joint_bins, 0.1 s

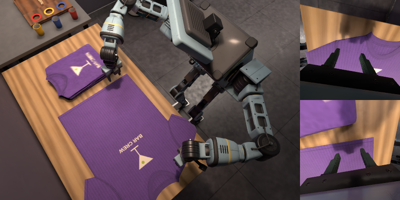R joints -21 139 47 97 -65 70 -52, 548 -280 86, 1 0 -100, -100 -7 -1, 60. L joints 133 55 -95 95 -85 93 -52, 545 335 90, 0 1 -100, 100 -4 0, 60. Torso joints 314. Base. Camera 785 355 1114, -27 -33 -90, -79 61 1

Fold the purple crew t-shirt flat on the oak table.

127 127 129 128 127 127 130 139 127 128 128 128 128 127 129 139 129 128 128 128
